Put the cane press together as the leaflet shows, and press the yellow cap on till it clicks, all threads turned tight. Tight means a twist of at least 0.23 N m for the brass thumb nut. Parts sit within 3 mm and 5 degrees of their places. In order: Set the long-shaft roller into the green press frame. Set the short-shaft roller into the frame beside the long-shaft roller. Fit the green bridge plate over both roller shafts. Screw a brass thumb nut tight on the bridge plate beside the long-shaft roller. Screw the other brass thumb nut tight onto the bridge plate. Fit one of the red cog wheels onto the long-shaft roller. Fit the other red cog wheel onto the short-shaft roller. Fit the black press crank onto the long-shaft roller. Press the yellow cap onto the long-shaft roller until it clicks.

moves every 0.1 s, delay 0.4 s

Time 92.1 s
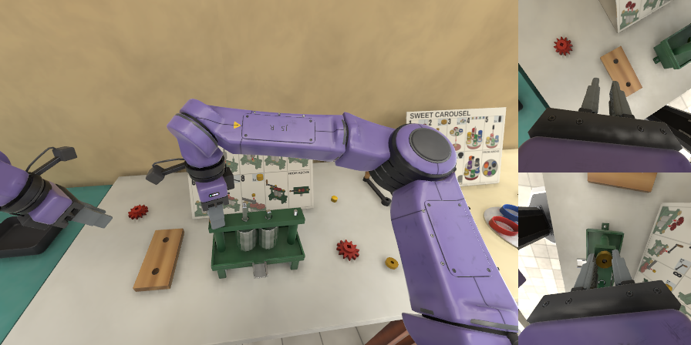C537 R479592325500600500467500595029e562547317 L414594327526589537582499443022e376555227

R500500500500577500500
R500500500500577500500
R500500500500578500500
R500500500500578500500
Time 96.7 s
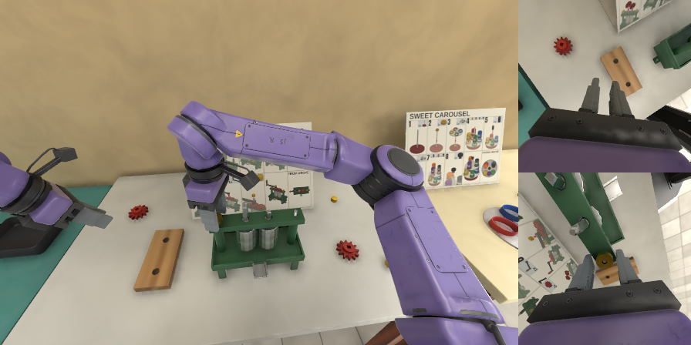C537 R479593325500600501481501402041e560559322 L414594327526589537582499443022e376555227

R503473524500478492500
R506488532500477491500
R510502538501476491500
R514511540502476491500
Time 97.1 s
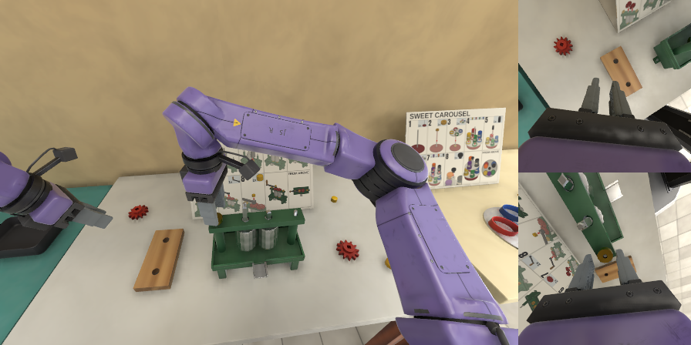C537 R479586326502600500487500401041e559554321 L414594327526589537582499443022e376555227

R518514540503476491500
R523513539503476491500
R528510537503476491500
R532505535504476492500
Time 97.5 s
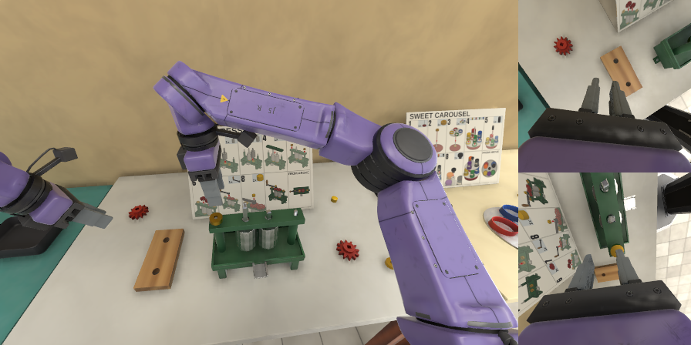C537 R481581335512599501513500401041e554545316 L414594327526589537582499443022e376555227

R535498532505476492500
R537492529505476492500
R538487526505475492500
R538483522505476492500
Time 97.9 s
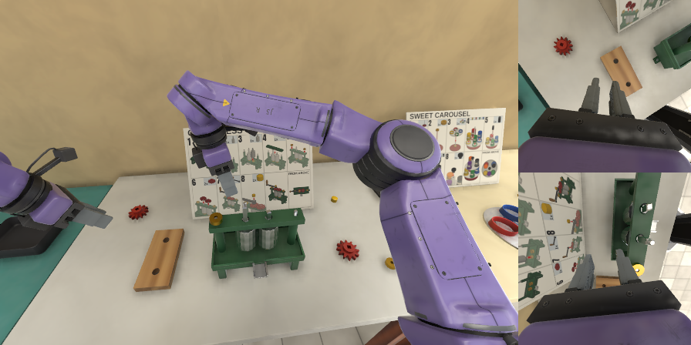C537 R487585346519598508537500407041e556544316 L414594327526589537582499443022e376555227

R538479520506476493500
R537476517507476493500
R536474515507476494500
R533474512507477494500
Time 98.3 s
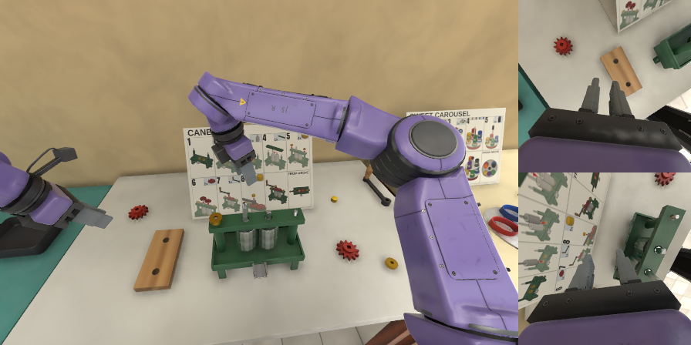C537 R498583355524595518559500419041e563541314 L414594327526589537582499443022e376555227

R530477509506480495500
R524483506505484496500
R518490504504488498500
R512496503
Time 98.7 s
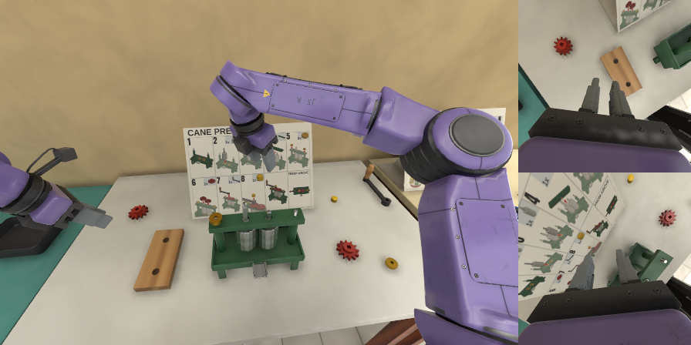C537 R508577360524593529576500434041e571538311 L414594327526589537582499443022e376555227

R507499502501496499500
hold
hold
hold
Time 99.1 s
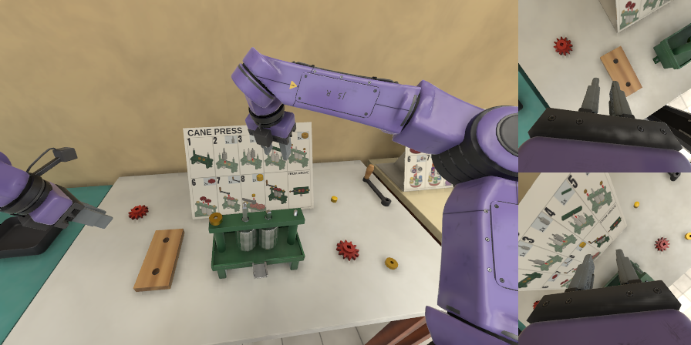C537 R516571362521589539587500451041e580537307 L414594327526589537582499443022e376555227

hold
B498500495
B494500481
B488500462
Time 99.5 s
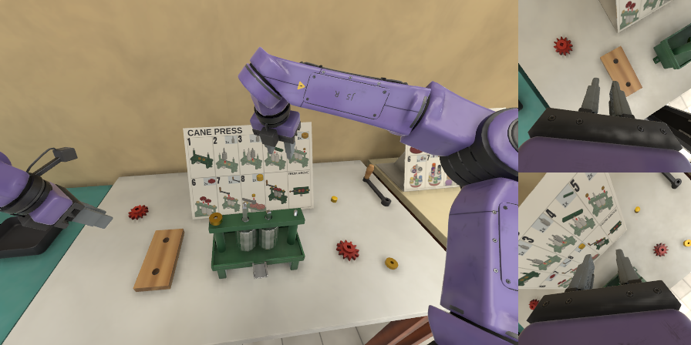C537 R518571363521589540588500453041e581537307 L414594327526589537582499443022e376555227

R503499499 L503499500 B483501447
B481501442
B482501446
B486500459
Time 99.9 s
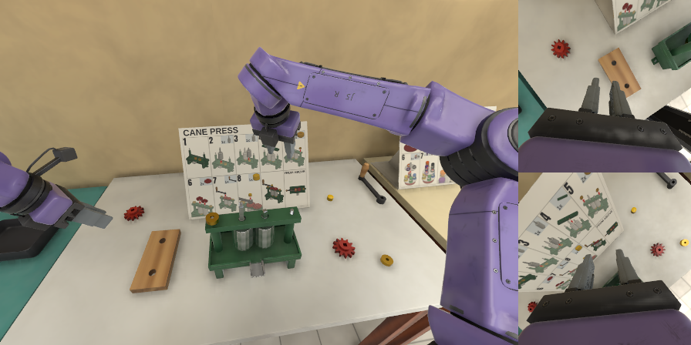C538 R518571363522589540588499453041e582537306 L414594327527589537582499443022e376555226

B492500477
L498500500
R497501501 L497500500
hold
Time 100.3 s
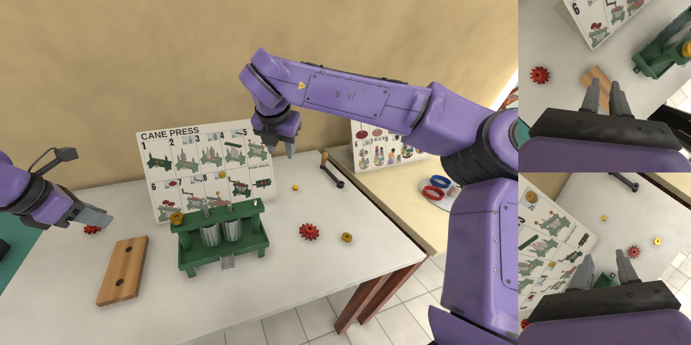C537 R518571363521589540588500453041e581537307 L414594327526589537582500443022e375555227

hold
hold
hold
R500500500
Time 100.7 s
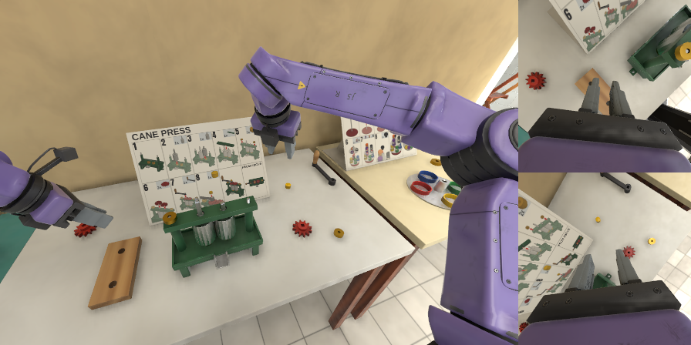C537 R518571363521589540588500453041e581537306 L414594327526589537582499443022e376555227

hold
hold
R507504501499497501500
R514510503497493502500
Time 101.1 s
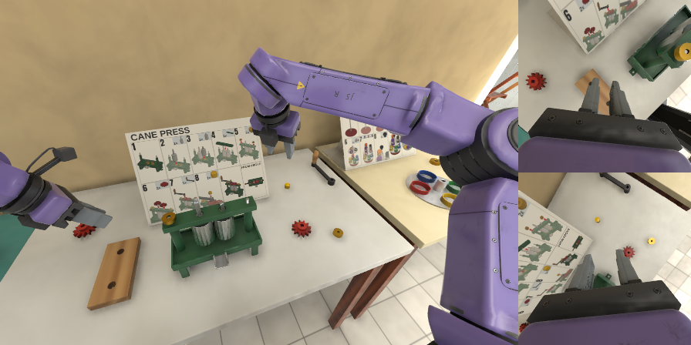C537 R518571363521589540588500453041e581537307 L414594327526589537582499443022e376555227

R525519504494487503500
R534528504492482503500
R540533502490478503500
R543536499490477503500
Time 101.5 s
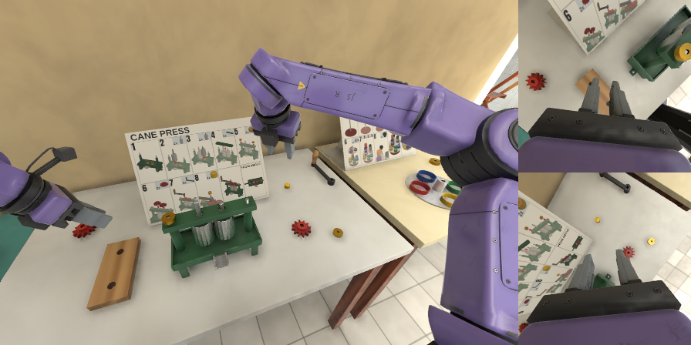C537 R519572363520590540589500455041e583538307 L414594327526589537582499443022e376555227

R543536495489476502500
R544536491489477502503
R544536488489476501500
R544536485489477501503
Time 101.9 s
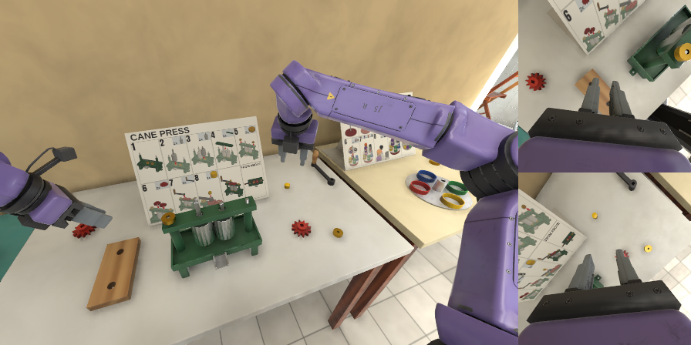C537 R528579364511593536596500471041e592543306 L414594327526589537582499443022e376555227

R543536483489476500500
R542536480488477499500
R541537477488476498500
R539538475488477497503
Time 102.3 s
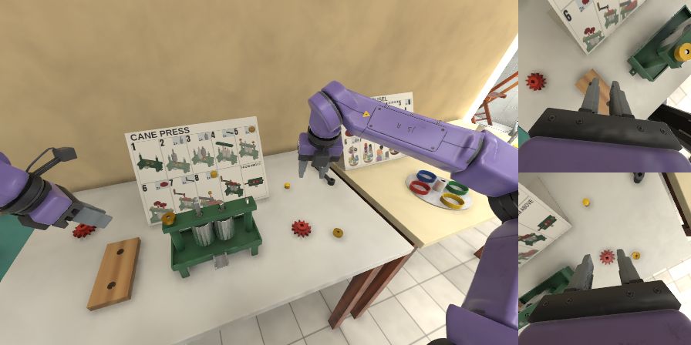C537 R543591361501597525600500498047e609556300 L414594327526589537582499443022e376555227

R536540473489477497500
R532542474489477496500
R524540479491480496500
R516537484492483497500
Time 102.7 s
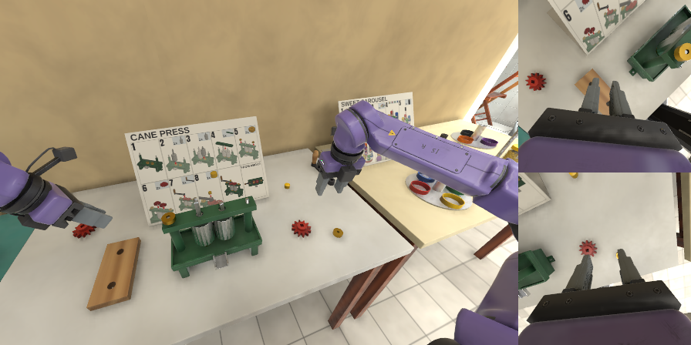C537 R555602355497599513597500523050e618565293 L414594327526589537582499443022e376555227

R509531491495489498500
R504527495497493499503
R502520498
R500516499
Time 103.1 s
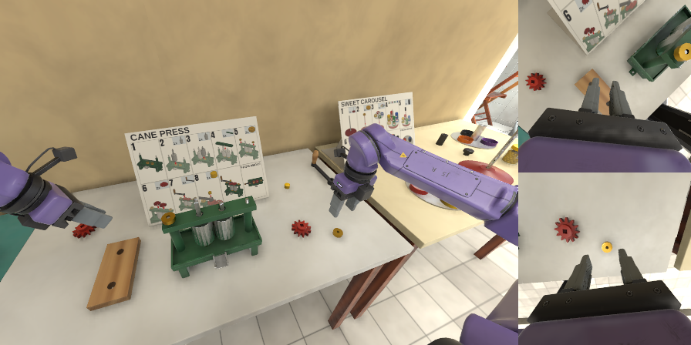C537 R563614348499600503590500543050e623573288 L414594327526589537582499443022e376555227

R500510500
R500507500
hold
hold
